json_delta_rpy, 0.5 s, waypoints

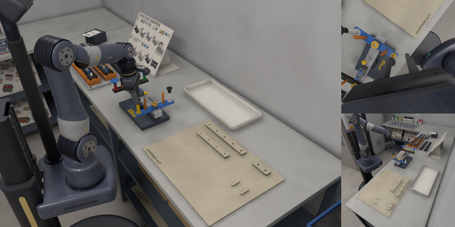R 335 198 210, 14 -6 -99, -42 -91 0, 41. Camera 144 -961 972, 23 77 -59, 95 -30 -3

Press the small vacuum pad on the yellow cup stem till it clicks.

{"arm": {"position": {"x": -31.0, "y": -21.5, "z": 69.8}, "rotation": {"roll": 0.1, "pitch": -0.1, "yaw": 0.0}}}
